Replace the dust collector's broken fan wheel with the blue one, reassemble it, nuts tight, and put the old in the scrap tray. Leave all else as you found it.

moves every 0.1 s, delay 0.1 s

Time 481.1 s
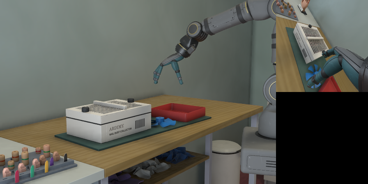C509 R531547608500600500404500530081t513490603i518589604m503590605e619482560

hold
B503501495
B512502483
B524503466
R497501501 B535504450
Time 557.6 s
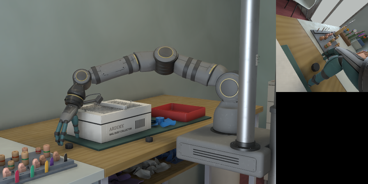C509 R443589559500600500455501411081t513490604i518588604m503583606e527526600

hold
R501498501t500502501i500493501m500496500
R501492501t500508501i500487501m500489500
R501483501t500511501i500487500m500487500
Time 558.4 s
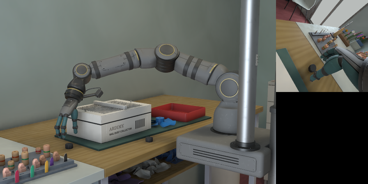C509 R443582560500600501455501411057t513503606i518572605m503573605e528523599

R515436523500504500500t500500499i500499500m500499500
R522440532500505500500t501513499i500490499m500493499
R529452542500507500500t500502500i500499500m500499500
R535464550500508500500t500512500i500494500m500496500
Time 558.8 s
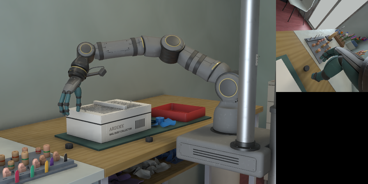C509 R446563565500600500452500412048t513508604i518568605m503569605e534515602

R538479556500509500500t500498500i500504500m500502500
R541490559500510500500t500498500m500502500
R542501561500510499500i500504500
R541508560500510499500
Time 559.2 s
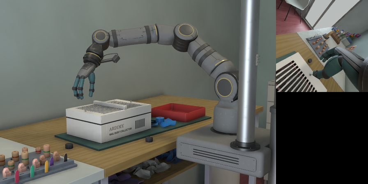C509 R457554580499600500445500417042t513512604i518567605m503568605e547505610

R538513556500509499500
R534514550500508499500
R527513540500507500500
R520510529
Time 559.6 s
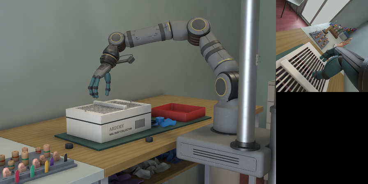C509 R469557597500600500437500423045t513510604i518568605m503569605e561500615

R513507518500503500500
hold
R503501504
hold
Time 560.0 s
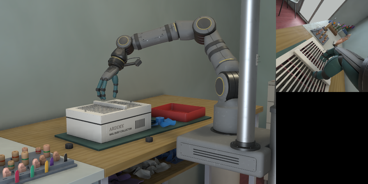C509 R474560604499600500433500425045t513510604i518568605m503569605e566499617

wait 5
R500499500
hold
hold
R500505500t500506500i500495500m500496500
R500510500
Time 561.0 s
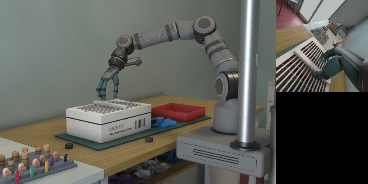C509 R474560605500600500433500426045t513510604i518568605m503569605e566499617

R500516500i500495500m500496500
R500518500t500504500i500495500m500496500
R500516501t500504500i500495500m500496500
R500513501i500496500m500496500e498507507
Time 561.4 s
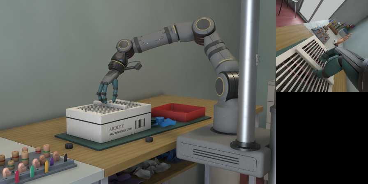C509 R474564605500600500433500426033t513517604i518561605m503563605e566500618

Rt500504500i500496500m500496500
Rt500504500i500496500m500496500
Rt500504500i500496500m500496500
Rt500504500i500496500m500496500
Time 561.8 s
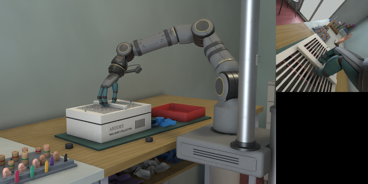C509 R474567605500600500433500426024t513521604i518556605m503558605e565502620

Rt500504500i500496500m500496500
Rt500504500i500496500m500496500
Rt500504500i500495500m500496500
Rt499500500i500495500m500496500
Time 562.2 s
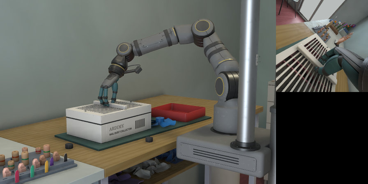C509 R474567605500600500433500426015t513525605i518552605m503554605e565502620

Ri500501500m500496501
Ri500501500m500496501
Rt500502500i500498500m500500499
Rt501510497i500492498m500498498
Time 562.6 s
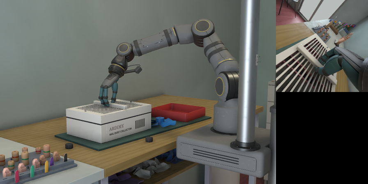C509 R474567605500600500433500426015t513524605i518552606m503550606e565502620

Rt502517495i500488496m500496497
Rt502520493i499486495m500494498
R500499500m501494497
R500494500i499487495
R500488500
R500478500
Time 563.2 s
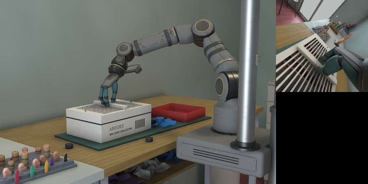C509 R474567605500600500433500426011t513526604i518549606m504550605e565502620

R501469501
R502459503500501500500
R506454506500502500500
R516458516500506500500
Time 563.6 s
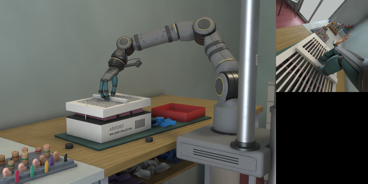C509 R474559605500600500433500426011t513526604i519549606m504550605e566499618

R528468527500511499500
R540482539500516499500
R549493547500519499500
R554501552500521500500
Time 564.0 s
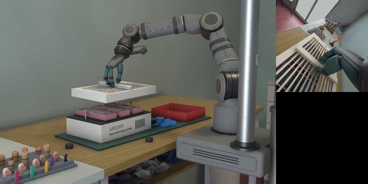C509 R481549611500600500427500432011t513526604i519549606m504550605e574494614

R556505555499522500500
R557506556499523500500
R557506556500523500500
R557506556500523499500
